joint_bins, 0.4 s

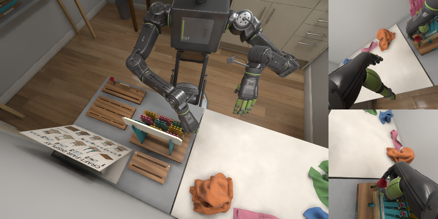R joints 74 13 -78 75 66 -57 11, 566 62 107, 0 -1 -100, 64 77 0, 11, tips 15 29 124, 15 66 125, 7 45 63, -10 43 56, -22 42 51. L joints 52 56 -31 130 57 -102 50, 435 251 235, 0 0 -100, -100 0 0, 96, tips 15 12 123, 21 -106 124, 4 -106 125, -13 -107 122, -28 -104 102. Torso joints 417. Base. Camera 870 13 876, -45 -13 -88, -21 98 -3

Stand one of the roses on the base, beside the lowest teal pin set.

123 130 126 130 121 135 130 0 128 128 128 128 128 128 128 128 128 128 128 128 128 128 128 128 128 128 128 128 128 128 255 128 128 128 128 128 128 128 128 128 128 128 128 128 128 128 128 128 128 128
